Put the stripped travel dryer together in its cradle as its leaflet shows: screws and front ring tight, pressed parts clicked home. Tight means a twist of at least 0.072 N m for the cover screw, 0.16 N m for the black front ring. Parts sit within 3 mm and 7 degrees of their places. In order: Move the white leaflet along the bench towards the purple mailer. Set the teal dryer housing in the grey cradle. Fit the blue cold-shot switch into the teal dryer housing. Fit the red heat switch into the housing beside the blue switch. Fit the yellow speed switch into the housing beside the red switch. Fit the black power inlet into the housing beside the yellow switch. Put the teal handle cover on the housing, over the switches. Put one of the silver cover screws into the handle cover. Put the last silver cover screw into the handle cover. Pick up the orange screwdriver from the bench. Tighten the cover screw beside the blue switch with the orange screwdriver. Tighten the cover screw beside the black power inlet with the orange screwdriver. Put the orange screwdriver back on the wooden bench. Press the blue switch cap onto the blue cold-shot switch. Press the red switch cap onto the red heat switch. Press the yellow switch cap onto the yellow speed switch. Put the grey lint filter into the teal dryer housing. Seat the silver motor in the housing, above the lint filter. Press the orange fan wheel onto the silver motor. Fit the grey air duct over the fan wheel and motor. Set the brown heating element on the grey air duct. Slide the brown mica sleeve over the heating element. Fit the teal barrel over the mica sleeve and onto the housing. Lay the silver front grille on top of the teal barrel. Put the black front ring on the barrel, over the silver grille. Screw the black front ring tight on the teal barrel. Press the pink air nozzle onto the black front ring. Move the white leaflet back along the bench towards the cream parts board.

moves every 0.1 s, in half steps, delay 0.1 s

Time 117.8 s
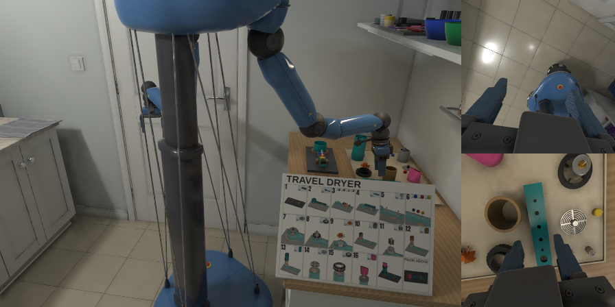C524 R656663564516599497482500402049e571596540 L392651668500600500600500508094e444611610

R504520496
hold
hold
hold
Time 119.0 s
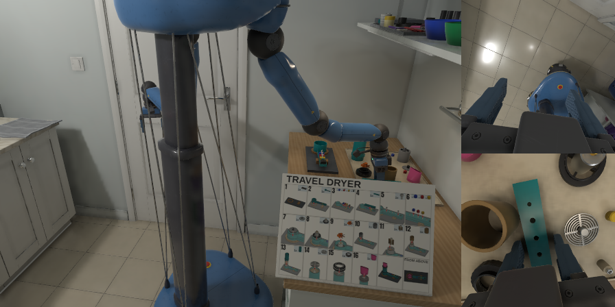C524 R656672563517598496481500402049e573594540 L392651668500600500600500508094e444611610

R500500500502500500460
R500500500500500500460
R500500500500500500460
R500500500
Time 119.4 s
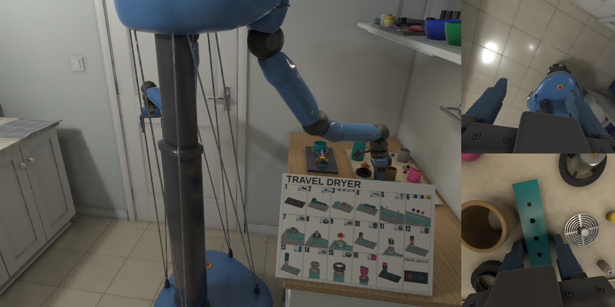C524 R656672564517598497481500402034e573594540 L392651668500600500600500508094e444611610

R500500498500500500466
hold
R498500500
hold
hold
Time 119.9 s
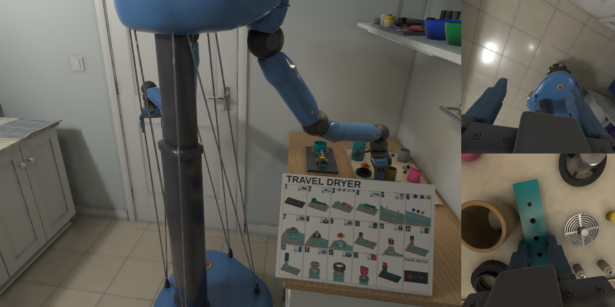C524 R656672563517598497481500402031e573594540 L392651668500600500600500508094e444611610

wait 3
R500470500
R502440500
R500422500
R496420502
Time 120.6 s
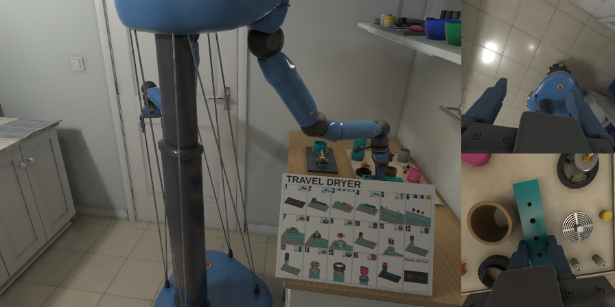C524 R656666564517598497481500402031e571596540 L392651668500600500600500508094e444611610

R490430512500494502500
R480448524500486502500
R462466546500468500500
R446478566500450500500
